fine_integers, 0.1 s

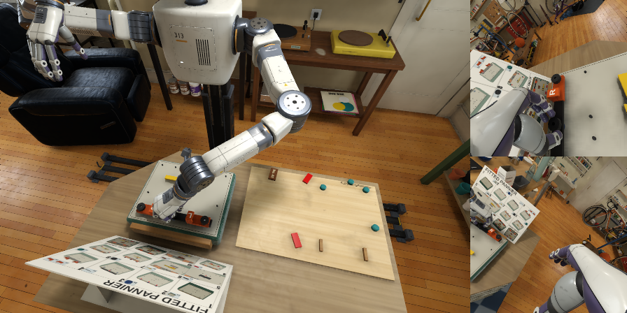R 408 -266 450, 0 0 -100, 100 0 0, 96, tips 15 -12 123, 21 106 124, 4 106 125, -13 107 122, -28 104 102. L 638 54 114, 0 0 -100, -46 89 0, 25, tips 20 -27 124, 23 -68 125, 5 -66 125, -10 -41 57, -22 -42 51. Base. Camera 889 315 772, -61 -13 -78, -21 98 -1
40841,-26591,45026,-22210,-22205,-4,9600,1496,-1204,12306,2111,10566,12424,395,10634,12532,-1254,10669,12162,-2809,10438,10221,63819,5380,11401,-7483,30484,30,2475,1989,-2711,12438,2333,-6765,12531,527,-6608,12510,-976,-4136,5689,-2185,-4180,5086,0,0,0

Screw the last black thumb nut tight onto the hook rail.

40760,-26510,45037,-22215,-22206,1,9600,1492,-1200,12307,2113,10562,12425,393,10631,12533,-1256,10666,12164,-2810,10436,10223,62113,9000,13901,-9330,29972,32,3448,1689,-2211,12438,2337,-7088,12531,627,-7208,12510,-976,-4036,6089,-2085,-3880,5386,0,2,0
